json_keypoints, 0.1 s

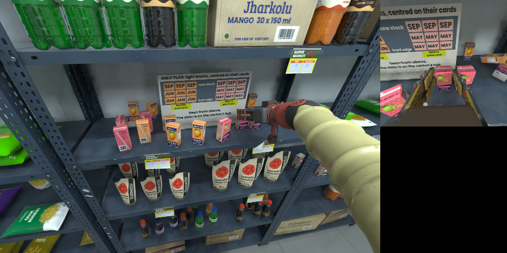R 599 -168 95, 90 0 -43, 0 -100 0, 50. Base. Head -10 32. Camera 62 175 400, 83 -15 -53, -17 -98 0
{"arm": {"points": [491.3, -167.3, 147.2, 599.6, -132.6, 95.0, 599.2, -202.9, 95.0]}, "base": [0.0, 0.0, 0.000], "head": [-0.174, 0.559]}

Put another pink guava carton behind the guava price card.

{"arm": {"points": [473.5, -167.6, 157.0, 582.1, -124.9, 104.8, 580.9, -213.1, 104.8]}, "base": [-0.2, 0.0, 0.000], "head": [-0.176, 0.561]}
